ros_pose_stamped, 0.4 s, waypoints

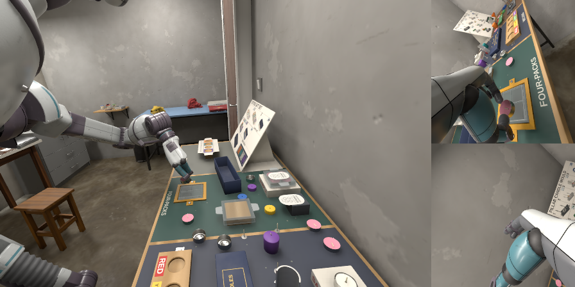R 712 -262 558, 85 52 -5, 50 -84 -21, 119, tips 21 -14 152, 30 130 154, 6 130 155. L 603 122 50, 32 6 -94, -27 96 -3, 15, tips 25 -32 134, 26 -81 136, 9 -55 79. Camera 609 -574 438, 16 93 -34, 98 -20 -8
right_pose: {position: {x: 0.7124, y: -0.2621, z: 0.5585}, orientation: {x: -0.714, y: -0.119, z: -0.640, w: 0.257}}
right_gripper: {position: 0.1190}
right_thumb: {thumb_x: 0.0213, thumb_y: -0.0136, thumb_z: 0.1519}
right_index: {index_x: 0.0299, index_y: 0.1296, index_z: 0.1536}
right_middle: {middle_x: 0.0058, middle_y: 0.1302, middle_z: 0.1545}
left_pose: {position: {x: 0.6026, y: 0.1217, z: 0.0501}, orientation: {x: -0.136, y: 0.977, z: 0.009, w: 0.167}}
left_gripper: {position: 0.0151}
left_thumb: {thumb_x: 0.0247, thumb_y: -0.0323, thumb_z: 0.1341}
left_index: {index_x: 0.0262, index_y: -0.0806, index_z: 0.1362}
left_middle: {middle_x: 0.0088, middle_y: -0.0549, middle_z: 0.0793}

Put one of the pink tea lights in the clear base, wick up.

right_pose: {position: {x: 0.7122, y: -0.2620, z: 0.5585}, orientation: {x: -0.714, y: -0.120, z: -0.640, w: 0.257}}
right_thumb: {thumb_x: 0.0212, thumb_y: -0.0135, thumb_z: 0.1519}
left_pose: {position: {x: 0.6022, y: 0.1205, z: 0.0442}, orientation: {x: -0.131, y: 0.977, z: 0.008, w: 0.166}}
left_gripper: {position: 0.0000}
left_thumb: {thumb_x: 0.0247, thumb_y: -0.0393, thumb_z: 0.1310}
left_index: {index_x: 0.0277, index_y: -0.0717, index_z: 0.1319}
left_middle: {middle_x: 0.0089, middle_y: -0.0550, middle_z: 0.0793}
